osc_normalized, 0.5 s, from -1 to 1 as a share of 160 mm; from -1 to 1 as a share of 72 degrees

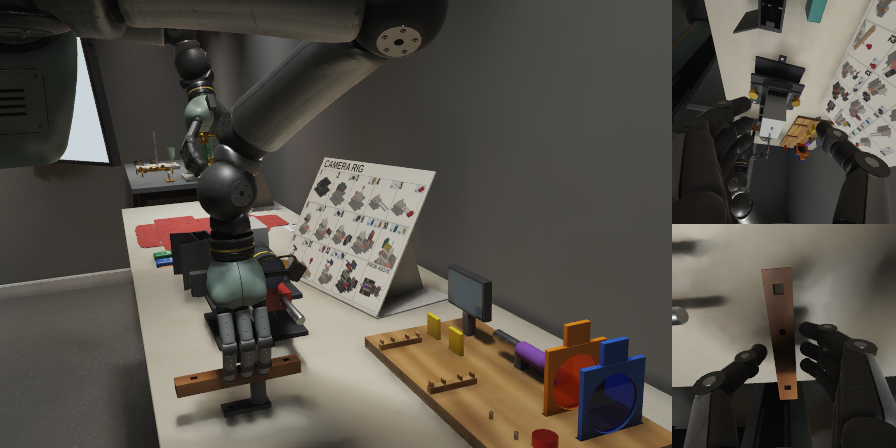R 294 -128 55, 0 1 -100, -17 -99 -1, 35, tips 0 -28 145, 23 25 147, 0 25 147, -23 25 147. L 452 348 273, 0 -48 -88, 100 0 0, 70, tips 0 45 145, 23 -43 146, 0 -43 147, -23 -43 147. Base. Camera 28 -872 406, 48 85 -21, 86 -50 -5

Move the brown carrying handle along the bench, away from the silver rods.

[-0.001, -0.002, -0.048, 0.000, 0.000, 0.000, 0.92, 0.000, 0.243, -0.146, 0.000, -0.137, -0.060, 0.000, -0.132, -0.054, 0.000, -0.136, -0.054, 0.000, 0.000, 0.000, 0.000, 0.000, 0.000, -0.11, 0.000, 0.000, 0.000, 0.000, 0.000, 0.000, 0.000, 0.000, 0.000, 0.000, 0.000, 0.000, 0.000, 0.000, 0.000]
